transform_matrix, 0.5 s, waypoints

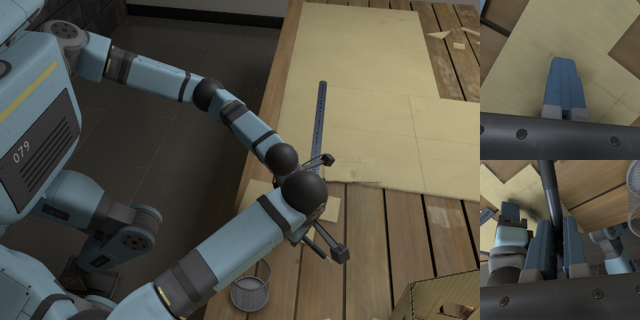R 729 -99 161, 0 31 -95, -50 -82 -27, 11. L 739 98 22, 37 13 -92, 35 -94 0, 0. Camera 710 -612 823, -14 71 -69, 98 19 0
right matrix: 0.864 -0.503 -0.001 0.729 -0.478 -0.822 0.311 -0.099 -0.157 -0.268 -0.950 0.161; gripper: 0.011
left matrix: 0.864 0.345 0.368 0.739 0.318 -0.939 0.134 0.098 0.391 0.001 -0.920 0.022; gripper: 0.000

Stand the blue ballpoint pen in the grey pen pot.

right matrix: 0.652 -0.755 -0.064 0.714 -0.648 -0.599 0.470 -0.107 -0.394 -0.265 -0.880 0.197; gripper: 0.001
left matrix: 0.864 0.345 0.367 0.740 0.317 -0.939 0.136 0.098 0.392 -0.001 -0.920 0.020
